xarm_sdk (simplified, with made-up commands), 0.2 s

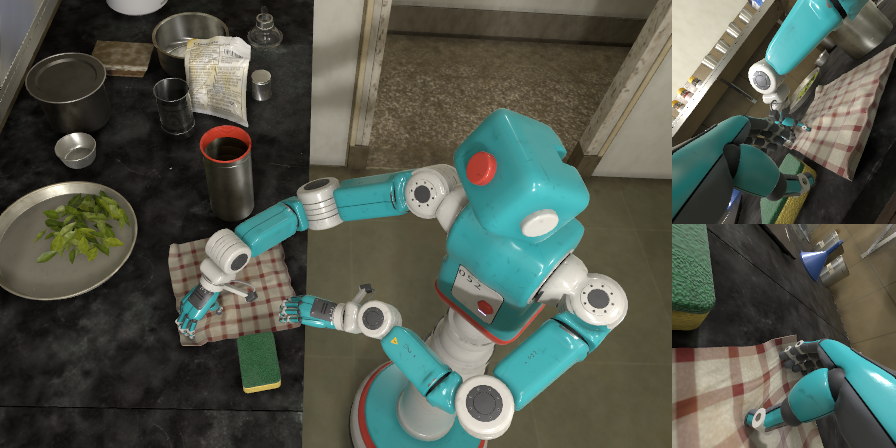R 426 -332 9, 2 0 -100, 100 3 2, 53, tips 10 -5 81, 14 60 83, 3 57 82, -9 60 80, -18 60 72. L 310 -205 72, 21 -45 -87, -43 75 -50, 40, tips 10 -6 82, 14 -56 83, 2 -55 83, -9 -56 80, -18 -58 72. Camera 657 142 1004, -46 -38 -80, -70 71 7
right.set_servo_cartesian([425.7, -332.0, 8.9, 178.6, 0.0, 91.9])
right.set_gripper_position(710)
right.move_thumb(10.2, -4.8, 81.0)
right.move_index(14.0, 59.5, 82.8)
right.move_middle(2.8, 56.5, 82.2)
right.move_ring(-8.8, 60.5, 80.3)
right.move_little(-17.9, 60.0, 71.6)
left.set_servo_cartesian([309.8, -205.2, 72.2, -150.3, -2.1, -151.4])
left.set_gripper_position(534)
left.move_thumb(9.7, -5.9, 82.1)
left.move_index(14.0, -55.8, 82.5)
left.move_middle(2.4, -55.5, 82.7)
left.move_ring(-8.6, -56.0, 80.2)
left.move_little(-18.4, -57.7, 71.9)

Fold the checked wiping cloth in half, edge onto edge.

right.set_servo_cartesian([428.9, -331.7, 6.8, 178.6, -0.1, 91.9])
right.set_gripper_position(846)
right.move_thumb(10.9, -10.4, 80.1)
right.move_index(14.0, 65.4, 82.8)
right.move_middle(2.8, 68.6, 82.2)
right.move_ring(-7.8, 64.6, 80.6)
right.move_little(-18.1, 64.7, 69.8)
left.set_servo_cartesian([309.9, -205.2, 72.2, -150.3, -2.1, -151.3])
left.set_gripper_position(532)
left.move_index(13.9, -55.4, 82.5)
left.move_middle(2.4, -55.5, 82.6)
left.move_ring(-8.6, -56.2, 80.3)
left.move_little(-18.3, -57.7, 71.9)
